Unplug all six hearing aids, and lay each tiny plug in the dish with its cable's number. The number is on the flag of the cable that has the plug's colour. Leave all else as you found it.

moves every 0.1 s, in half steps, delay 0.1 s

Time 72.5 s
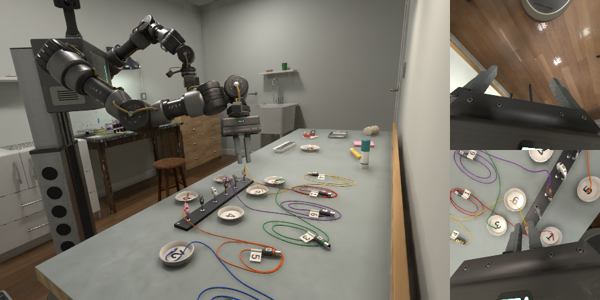C514 R510553418504594466401499486014e432517442 L460515533500600500481500598110e414422576

hold
hold
R501508497
R500518493
R500520493
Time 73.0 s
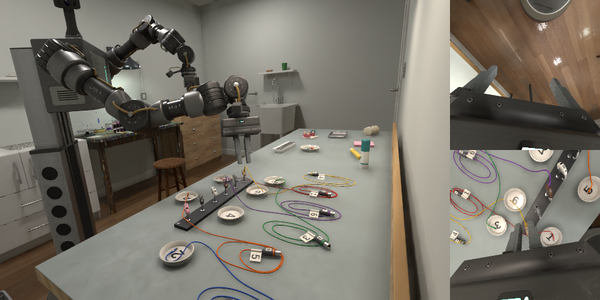C514 R510553417504594466401500486014e432517442 L460515533500600500480500598110e414422576

R499518494
R501512497
R501506497
hold
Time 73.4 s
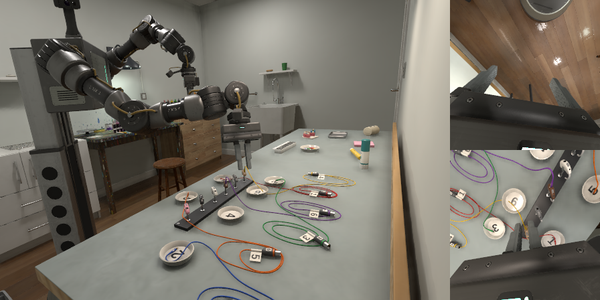C514 R510557416504594466401499486014e431518441 L460515533500600500481500598110e414422576

R500500500
R498500501500500500486
hold
hold
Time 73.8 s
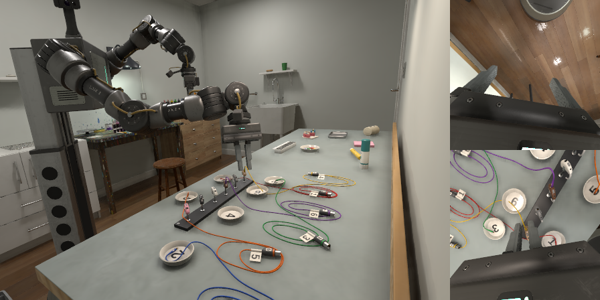C514 R510557416504594466401500486013e431517441 L460515533500600500481500598110e414422576

hold
hold
R500496500
R501494497
R501488495
